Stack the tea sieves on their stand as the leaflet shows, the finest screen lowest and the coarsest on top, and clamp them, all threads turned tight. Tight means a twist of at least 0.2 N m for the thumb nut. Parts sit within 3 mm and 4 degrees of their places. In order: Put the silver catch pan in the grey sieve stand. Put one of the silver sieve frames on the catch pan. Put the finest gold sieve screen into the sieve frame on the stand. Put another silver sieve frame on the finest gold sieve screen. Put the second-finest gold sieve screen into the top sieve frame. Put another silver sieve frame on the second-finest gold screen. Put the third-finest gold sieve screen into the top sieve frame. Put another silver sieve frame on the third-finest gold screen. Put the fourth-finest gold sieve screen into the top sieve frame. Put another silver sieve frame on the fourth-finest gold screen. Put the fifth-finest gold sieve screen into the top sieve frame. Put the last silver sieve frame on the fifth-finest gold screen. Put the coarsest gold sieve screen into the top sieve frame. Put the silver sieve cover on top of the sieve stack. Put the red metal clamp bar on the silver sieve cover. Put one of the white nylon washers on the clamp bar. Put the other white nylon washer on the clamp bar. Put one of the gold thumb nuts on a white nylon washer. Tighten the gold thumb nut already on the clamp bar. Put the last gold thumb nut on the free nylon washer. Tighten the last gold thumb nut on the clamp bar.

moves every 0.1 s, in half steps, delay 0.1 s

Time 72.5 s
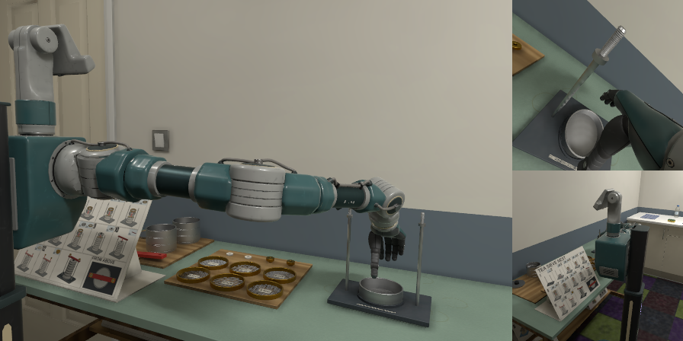C505 R579579466501600500548500588096t515479618i521614619m504615621r488615617l472612597e499525401

R515454581501496502500
R504482598500494500500
R476500601500488500500
R448502596500484500500
R427502584499480498500
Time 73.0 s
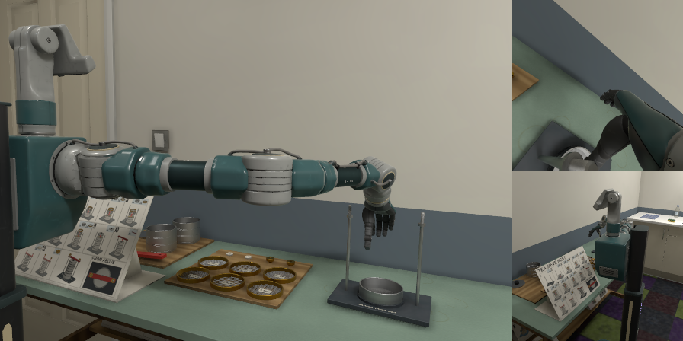C505 R576573490500600500540500592096t515479618i521614619m504615621r488615617l472612596e504522417

R416502575499478498500
R411502567500476500500
R408502563503476501500
R404502560502476499500
R401502557500476500500
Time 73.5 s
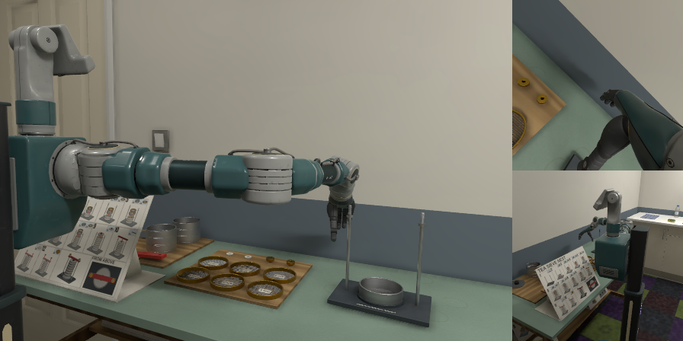C505 R556574506500600500522500598096t515479618i521614619m504615621r488615617l472612596e504522416

R401502557500476500500
R404504558501476502500
R404504558501476502500
R402504559500476500500
R402502559500476500500
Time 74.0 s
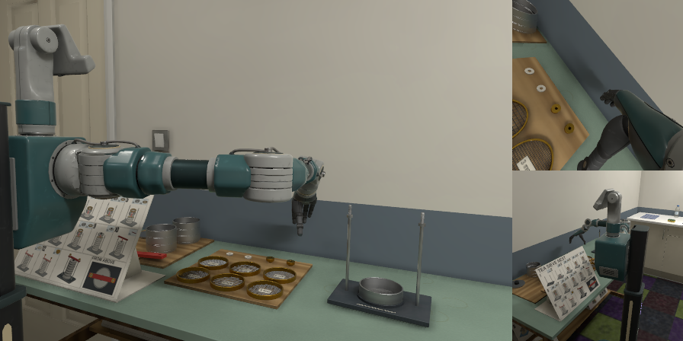C505 R528575523501600500498500600096t515479618i521614619m504615621r488615617l472612596e505522422

R404502558500476500500
R403502557501476502500
R403504557501476502500
R403502557500476500500
R404502558500476500500
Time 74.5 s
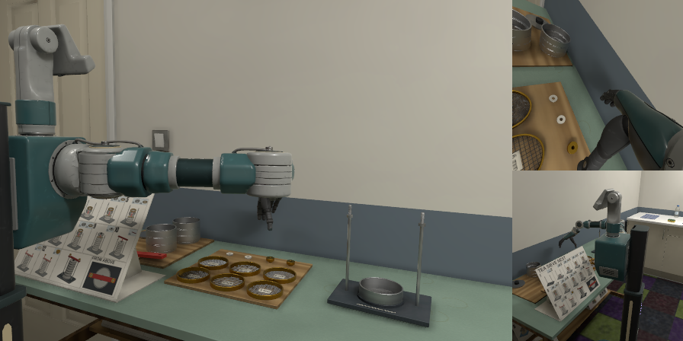C505 R503575539500600499476501597096t515479618i521614619m504615621r488615617l472612596e505522435

R401502557502476499500
R403504557502476499500
R403504557500476500500
R404504558500476500500
R404502558500476500500
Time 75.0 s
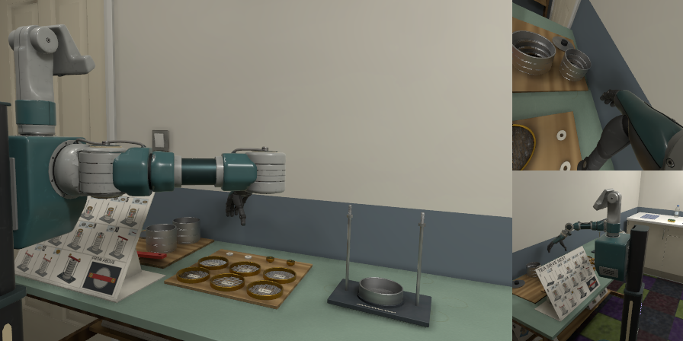C505 R478576555500600499455501589096t515479618i521614619m504615621r488615617l472612596e503523454

R403502557503476501500
R403502557503476501500
R403504557500476500500
R403502557500476500500
R403504557502476499500
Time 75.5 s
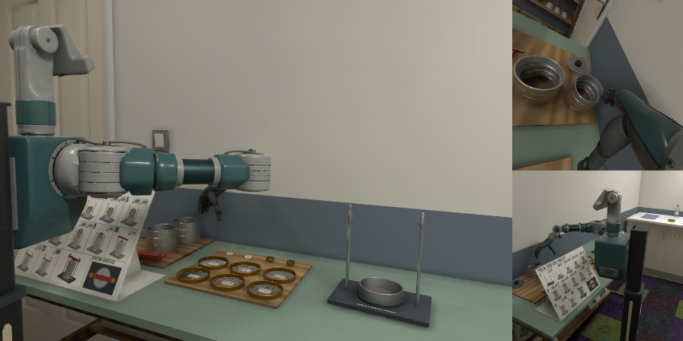C505 R455576569500600500438500579096t515479618i521614619m504615621r488615617l472612596e496525471

R408504553502478499500
R415502548500480500500
R433502538500484500500
R452502527502490499500
R475502513502494499500
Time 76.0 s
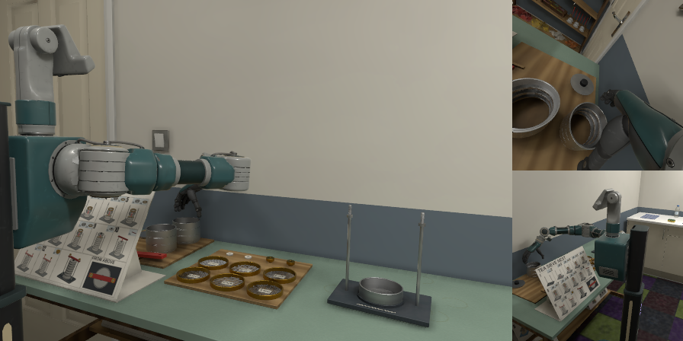C505 R434577582500600500425500566096t515479618i521614619m504615621r488615617l472612596e482528492

hold
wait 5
R499500498
hold
R499500498
hold
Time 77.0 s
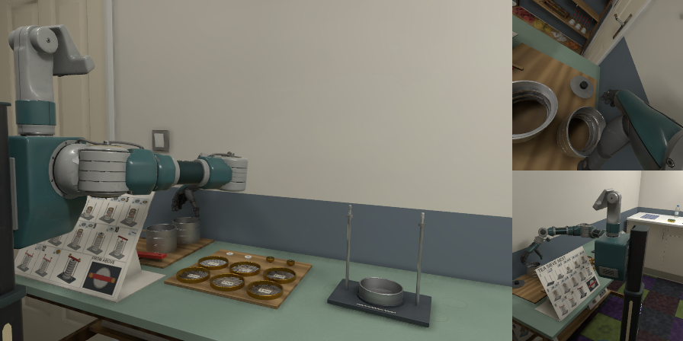C505 R433577583500600500424500565096t515479618i521614619m504615621r488615617l472612596e481528492

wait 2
R496512495
R495524491
R496532493
R497530497t500502501i500499501m500497501r500498502l500496503
R497530497t500504503i500497503m500495503r500495503l500494504
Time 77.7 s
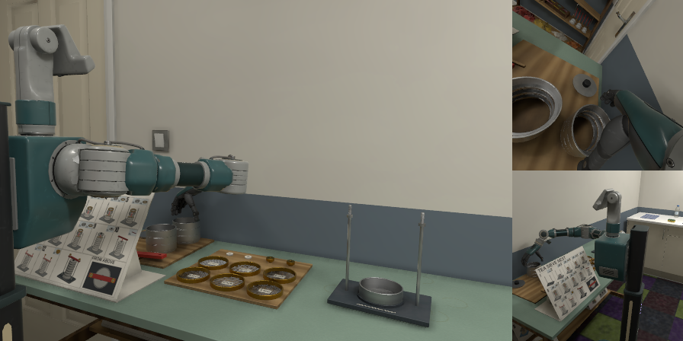C505 R433583582500600500424500565096t515479618i521614619m504614621r488615617l472611597e481531491

R499526496i500496503r500495503l500494504
R499516498t500505503i500493504m500496503r500494503l500495504
Rt500506503i500492504m500495502r500495502
Rt500507503i500493503m500495502r500495501
Rt500506502i500499501m500495501r500496501l500497502
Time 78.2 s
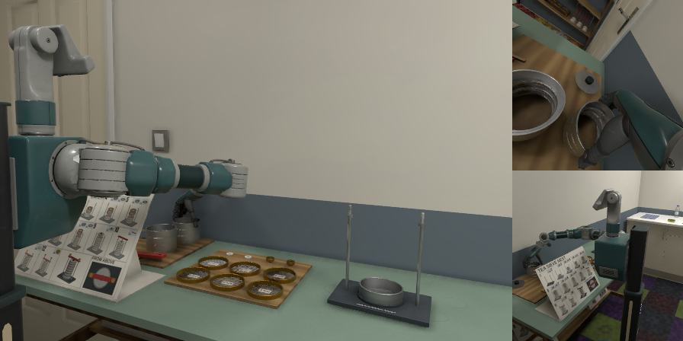C505 R433586581500600500424500565096t515486622i521607624m504606625r488606621l472604602e481533491

Rt500501500m500495500r500494500l500497502
Rt500509503i500495502m500498500r500496500
Rt500523505i500488504m500495501l500498501
Rt501538505i500482504m500492501r500495501
Rt501540504i499480504m500490501r500494501
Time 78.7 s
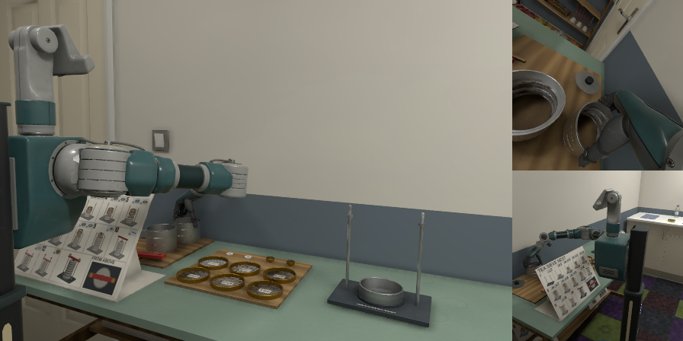C505 R433586581500600500424500565096t515489623i521605624m504605625r488602621l472600605e481533491

Rm500489501r500493501
hold
Rt500538503
R496500499
R496488499
R501474496501502502500
R518458485501506502500
